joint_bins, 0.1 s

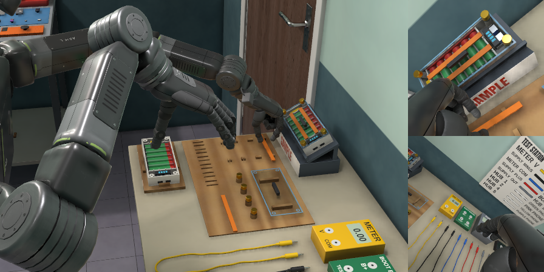R joints 126 56 -76 114 -91 99 -123, 435 -229 357, 0 0 -100, 100 0 0, 96, tips 15 -12 123, 21 106 124, 4 106 125, -13 107 122, -28 104 102. L joints 97 28 -109 52 83 -43 32, 726 251 40, -1 0 -100, -100 0 1, 9, tips 15 -30 125, 15 -64 125, 6 -44 75, -10 -40 66, -21 -39 59. Torso joints 218. Base. Camera 300 -1028 856, 16 84 -52, 98 -19 0

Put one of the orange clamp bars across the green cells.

128 128 128 128 128 128 128 255 128 128 128 128 128 128 128 128 128 128 128 128 128 128 128 128 128 128 128 128 128 128 25 128 128 128 128 128 128 128 128 128 128 128 128 128 128 128 128 128 128 128
